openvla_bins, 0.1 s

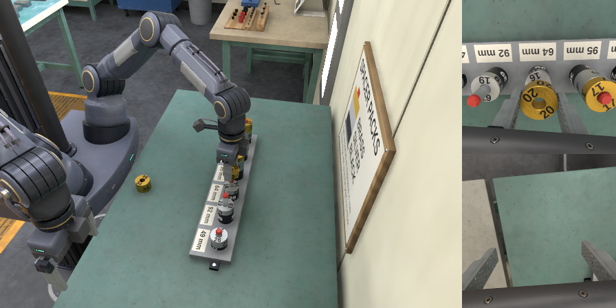R -299 198 677, -1 74 67, 19 -66 73, 110. L 0 46 977, -1 74 68, 30 -64 71, 44. Base. Camera 1666, 1 -74 -67

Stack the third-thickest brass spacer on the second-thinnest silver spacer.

128 128 128 128 128 128 255 128 128 128 128 128 128 58 128 128 128
